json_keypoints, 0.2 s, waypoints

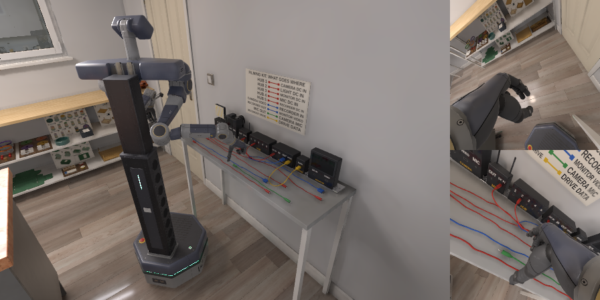R 52 -505 82, 5 6 -100, 76 -65 0, 70, tips 15 -12 123, 16 103 125, 6 44 74, -10 40 66, -22 39 59. L 425 189 109, -4 -22 -98, -46 -86 21, 23, tips 15 -28 124, 23 -66 125, 6 -66 125, -10 -40 66, -21 -39 60. Base. Camera -1172 -741 835, 84 21 -49, 21 -98 -5
{"right": {"points": [45.6, -512.1, 202.0, 17.8, -475.9, 82.2, 86.3, -534.4, 82.5], "thumb": [15.4, -12.0, 122.8], "index": [15.6, 102.6, 124.8], "middle": [5.9, 43.6, 74.4], "ring": [-9.8, 40.1, 65.7], "little": [-21.7, 39.2, 59.4]}, "left": {"points": [430.0, 215.2, 226.1, 415.5, 170.5, 113.6, 435.4, 207.3, 104.6], "thumb": [14.7, -28.0, 124.1], "index": [23.2, -65.6, 125.4], "middle": [6.2, -65.9, 125.3], "ring": [-9.8, -40.1, 66.1], "little": [-21.0, -38.6, 60.0]}, "base": [0.0, 0.0, 0.000]}

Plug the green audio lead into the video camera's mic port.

{"right": {"points": [46.2, -511.6, 192.1, 24.2, -480.4, 72.4, 81.1, -528.9, 72.6], "thumb": [15.4, 2.0, 124.3], "index": [15.6, 93.6, 125.8], "middle": [5.9, 43.6, 74.2], "ring": [-9.9, 40.0, 65.4], "little": [-21.3, 39.2, 58.8]}, "left": {"points": [430.2, 215.5, 226.0, 415.6, 170.8, 113.5, 435.5, 207.6, 104.4], "thumb": [14.9, -28.2, 124.1], "middle": [6.0, -66.4, 125.1], "ring": [-9.8, -40.1, 65.7], "little": [-20.8, -38.6, 60.0]}, "base": [0.2, -0.1, 0.000]}
